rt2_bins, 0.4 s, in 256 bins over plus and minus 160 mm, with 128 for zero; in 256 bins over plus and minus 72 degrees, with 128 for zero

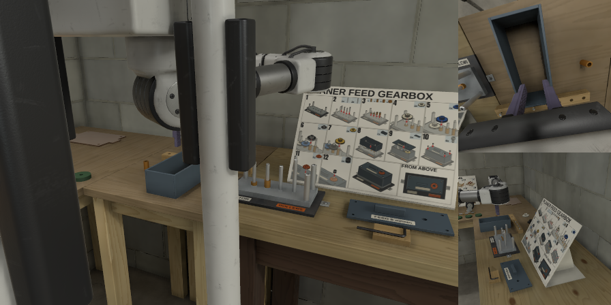R 577 196 111, 0 0 -100, -1 100 0, 33. Base. Camera -257 -343 399, 86 41 -31, 42 -91 -1

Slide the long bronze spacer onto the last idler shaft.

0 131 205 120 128 128 128 179 128 128 128
